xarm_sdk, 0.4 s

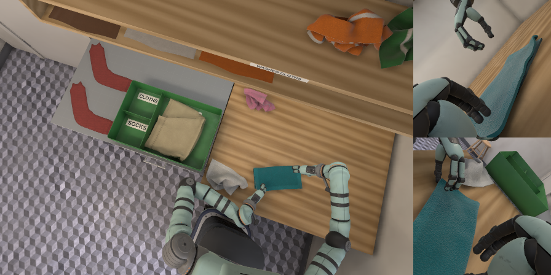R 592 -162 877, -1 0 -100, -11 99 0, 27, tips 13 20 105, 18 59 106, 4 60 106. L 440 -29 802, 44 -12 -89, -86 24 -45, 29, tips 13 -18 104, 18 -59 105, 3 -60 105. Base. Camera 343 229 2073, 19 8 -98, 39 -92 0
right.set_servo_cartesian([591.6, -162.4, 876.5, -179.9, -0.4, -173.4])
right.set_gripper_position(281)
right.move_thumb(12.5, 19.9, 104.6)
right.move_index(17.9, 58.8, 105.6)
right.move_middle(3.6, 59.5, 105.8)
left.set_servo_cartesian([440.5, -29.3, 802.2, -153.1, 0.0, -105.6])
left.set_gripper_position(307)
left.move_thumb(12.9, -18.2, 104.2)
left.move_index(17.6, -59.5, 105.4)
left.move_middle(3.4, -60.2, 105.1)
base.move(0.0, 0.0, 0.0)

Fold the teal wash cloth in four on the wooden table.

right.set_servo_cartesian([591.4, -162.5, 876.7, -179.9, -0.4, -173.4])
right.set_gripper_position(276)
right.move_thumb(12.5, 20.0, 104.6)
right.move_index(17.9, 59.0, 105.6)
right.move_middle(3.6, 59.4, 105.8)
left.set_servo_cartesian([440.3, -29.3, 802.3, -153.0, -0.1, -105.5])
left.set_gripper_position(176)
left.move_thumb(13.0, -23.0, 104.2)
left.move_index(17.6, -50.6, 105.5)
left.move_middle(3.4, -52.3, 105.1)
